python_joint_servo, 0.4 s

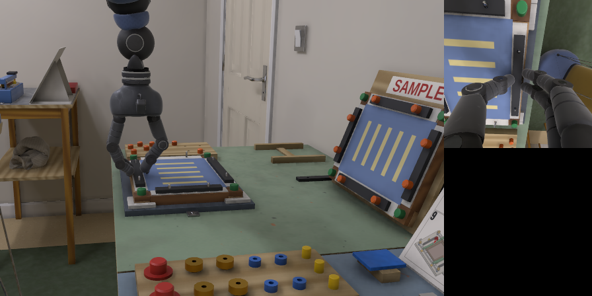R joints 119 31 -121 131 -62 9 -7, 566 -110 60, -1 1 -100, -98 -21 0, 13, tips 0 -18 176, 15 17 178, -15 17 178. Torso joints 625. Base. Camera 721 -1117 339, 3 97 -23, 100 -2 3
arm.servo_j([2.077, 0.534, -2.120, 2.280, -1.082, 0.160, -0.119])
arm.gripper.move(0.013)
arm.move_thumb(0.000, -0.018, 0.176)
arm.move_index(0.015, 0.017, 0.178)
arm.move_middle(-0.015, 0.017, 0.178)
torso.move(0.625)
base.move(0.000, 0.000, 0.000)

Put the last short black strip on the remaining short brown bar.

arm.servo_j([2.088, 0.534, -2.119, 2.276, -1.082, 0.174, -0.112])
arm.gripper.move(0.015)
arm.move_thumb(0.000, -0.019, 0.177)
arm.move_index(0.015, 0.018, 0.178)
arm.move_middle(-0.015, 0.018, 0.178)
